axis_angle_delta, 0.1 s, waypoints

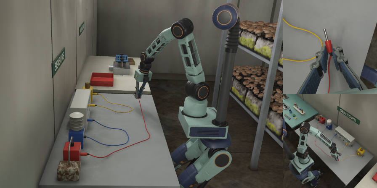R 338 -281 96, 13 -23 -96, -89 -46 -1, 14. Base. Camera 508 1724 802, -9 -94 -33, -100 7 6

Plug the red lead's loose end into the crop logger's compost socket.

position: 6.9 9.2 -0.1; rotation: -0.01 0.01 1.00 21.8; gripper: 0.0
base: 0.0 0.0 0.0
